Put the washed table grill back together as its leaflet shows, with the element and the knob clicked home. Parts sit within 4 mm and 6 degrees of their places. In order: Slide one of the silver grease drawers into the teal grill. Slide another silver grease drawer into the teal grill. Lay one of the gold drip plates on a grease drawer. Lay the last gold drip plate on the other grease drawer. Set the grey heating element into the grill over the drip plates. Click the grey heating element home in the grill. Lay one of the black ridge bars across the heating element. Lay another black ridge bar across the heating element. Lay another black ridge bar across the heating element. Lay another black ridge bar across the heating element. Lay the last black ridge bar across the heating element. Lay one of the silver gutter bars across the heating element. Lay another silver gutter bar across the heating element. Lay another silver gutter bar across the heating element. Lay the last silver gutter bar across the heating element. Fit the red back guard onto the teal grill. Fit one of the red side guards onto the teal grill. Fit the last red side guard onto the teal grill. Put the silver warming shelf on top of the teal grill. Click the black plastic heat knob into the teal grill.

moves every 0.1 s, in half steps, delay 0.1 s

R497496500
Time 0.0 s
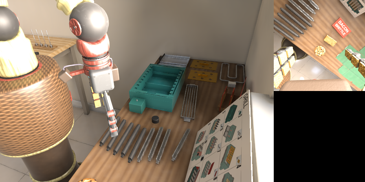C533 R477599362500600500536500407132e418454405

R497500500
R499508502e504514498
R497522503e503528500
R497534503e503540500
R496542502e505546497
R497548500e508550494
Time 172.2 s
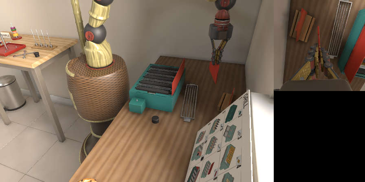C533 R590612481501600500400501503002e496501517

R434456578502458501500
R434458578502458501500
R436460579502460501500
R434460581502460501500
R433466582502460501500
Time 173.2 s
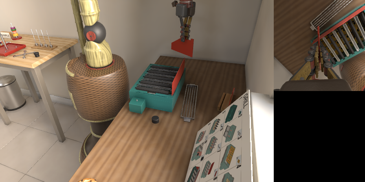C533 R558597521501600500423501436002e460484535

R440544570502460501500
R452564559502460501500
R466582542502460501500
R477590525500462500500
R486582511502468501500
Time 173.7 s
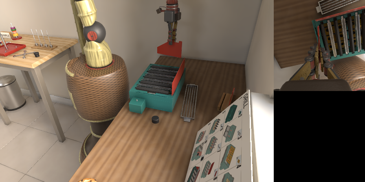C533 R546612536501600500450500414002e459485538

R492562504501476498500
R497532500501488498500
R496510499
R498496499
hold
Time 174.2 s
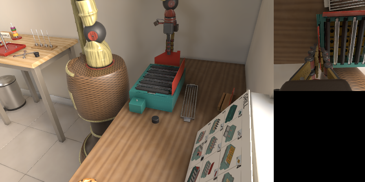C533 R544623537501600501462501407002e463487538

hold
hold
hold
R500498497
hold
hold
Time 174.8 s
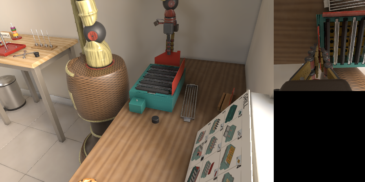C533 R545623537501600501462501407002e464487538

hold
hold
R500504500
R501514498
R501522498
R498526499
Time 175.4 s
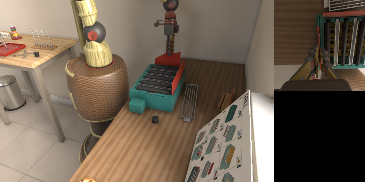C533 R545626537501600501462501407002e466488538

R496526499
R496526499500498500500
R497514500
hold
hold
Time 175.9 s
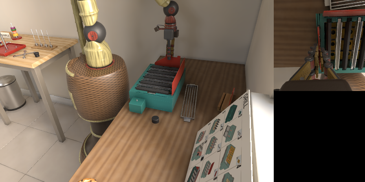C533 R545631537500600501463501407002e469490538

R498500499500500500510
R498500499500500500509
hold
hold
hold
hold
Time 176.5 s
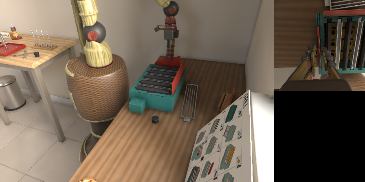C533 R545632537500600501463501407015e469490538

R497484500
R498464499
R504442495498506499504
R509428486500518500500
R523438472500528500500
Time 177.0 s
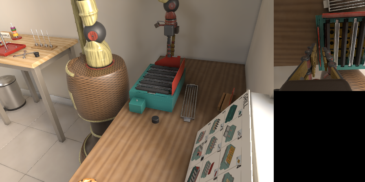C533 R546622536501600500458501409016e464487538

R542464452500536500500
R555490436500538500500
R561502428502540501500
R558504429500540500500
R557506430498540499500
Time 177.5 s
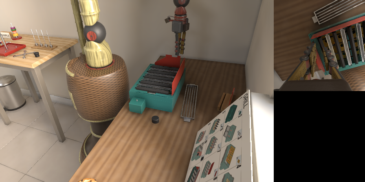C533 R559619521500600501431501428019e474490533

R556504432498538499500
R557504433498538499500
R558504431498540499500
R558504431498540499500
R557504433498540499500
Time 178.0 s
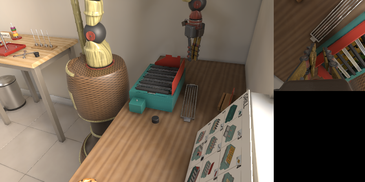C533 R574621503500600501411501455019e488496525

R557504433498538499500
R556504435498538499500
R557504433498540499500
R557502433498540499500
R557504433498538499500
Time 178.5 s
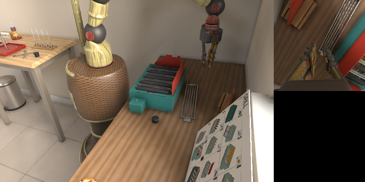C533 R590622486500600501401500489019e501505516

R557504433498538499500
R557504433498540499500
R557504433498540499500
R557504433498538499500
R555510436498538499500
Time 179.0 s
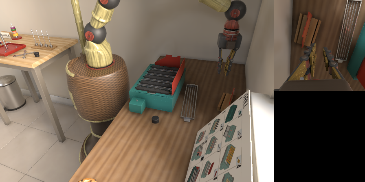C533 R605624469500600501403499523019e514518506

R552520439498538499500
R539534452498536499500
R521544474500530497500
R506536492500522497500
R497516500
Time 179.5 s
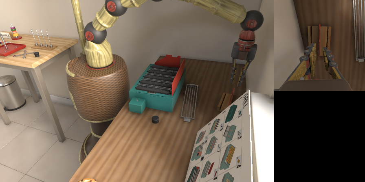C533 R614634458500600501413499549019e522532500

hold
hold
hold
R499498502
hold
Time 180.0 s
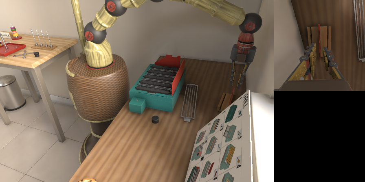C533 R614634458500600501413500550019e522532500

R497496503
hold
hold
R496496502
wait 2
R493514499500502500500
R491534498499502502500
R491546498
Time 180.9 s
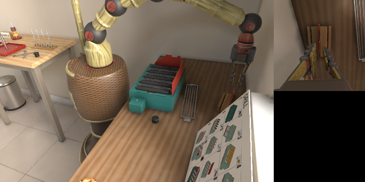C533 R613636458500600500414500551019e523533499

R496542499
R496536502
R496530502501500498481
R496516502
R497506500
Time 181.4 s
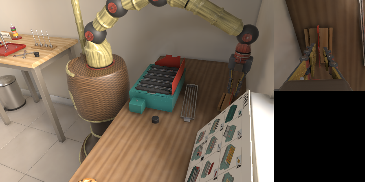C533 R613647458500600501414499551019e524537498

hold
hold
hold
hold
hold
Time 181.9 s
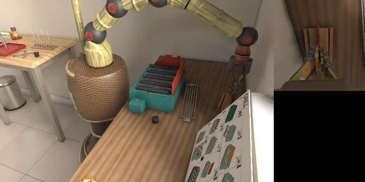C533 R613647458500600501414500551002e524537498

hold
hold
hold
R494494501
hold
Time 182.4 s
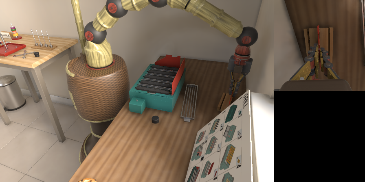C533 R613647458500600501414500551002e524537498

hold
hold
R496474502
R496452502499498502500
R493426502500490500500
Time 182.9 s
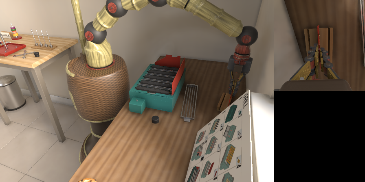C533 R613643458500600500414500550002e523535499

R485416503500480500500
R465410502500470500500
R443412503500464500500
R425420503500460500500
R417426504500460500500
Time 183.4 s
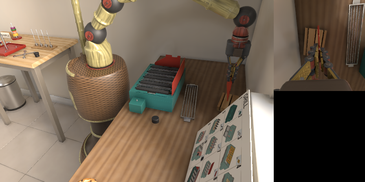C533 R603623458501600500404501527002e512519502

R407438507499460502500
R404446507499460502500
R400452506502460501500
R398454505502460501500
R398456505500460503500
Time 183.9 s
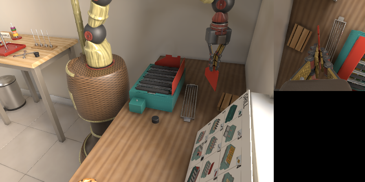C533 R579610459501600500400501492002e493502507

R397458506500458503500
R397458506500458503500
R395460505500458500500
R395462505500460500500
R394468507500460503500
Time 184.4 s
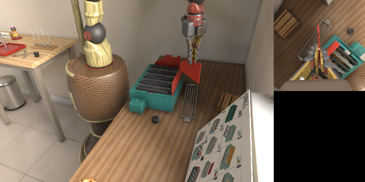C533 R554601461502600500410501457002e472490514

R394474507500460503500
R393484505500458503500
R393498505499458502500
R395516505500460503500
R405540505500460503500
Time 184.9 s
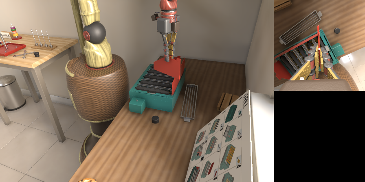C533 R527599462501600499430501428002e455484523

R421562502502460501500
R442582502500460500500
R462590502499462502500
R479582504499468502500
R490562502500476500500
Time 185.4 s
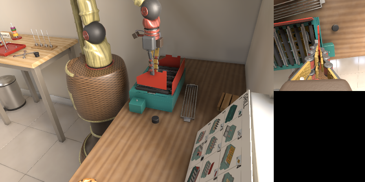C533 R514619462500600500458500409002e455487520

R494530501
R494508501498496499500
R496496502
hold
hold
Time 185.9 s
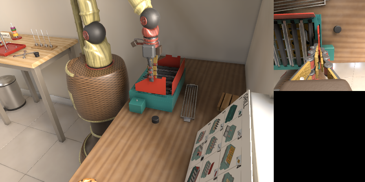C533 R514624462501600500463500407002e456488519

hold
hold
R498496499
hold
hold
R499498502
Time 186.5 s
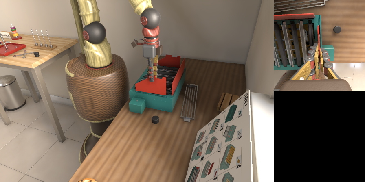C533 R514624462501600500463500407002e457488518

hold
hold
R497504500
R496512499502500501500
R496520502
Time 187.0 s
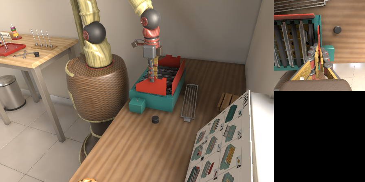C533 R514626462500600500463501407002e458489517

R497524500
R497526503
R496522502
hold
R496502502
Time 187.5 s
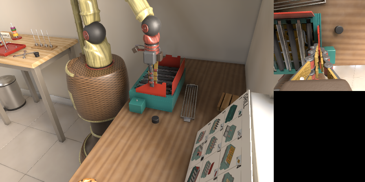C533 R514631462500600501463501407002e460490515

hold
hold
R499500502498500499510
R499500502500500500509
hold
hold
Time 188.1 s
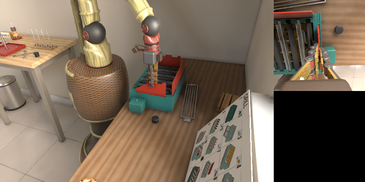C533 R514631462500600500463500407002e460490515

hold
hold
hold
hold
R496484502
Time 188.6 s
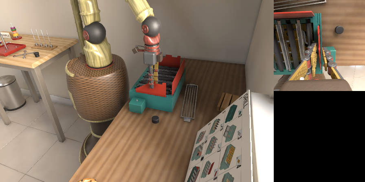C533 R514632462500600501463501407015e460490515

R497464500
R506446502498508499540
R523438506498518499540
R544448513500530500540
R569464517502536501540
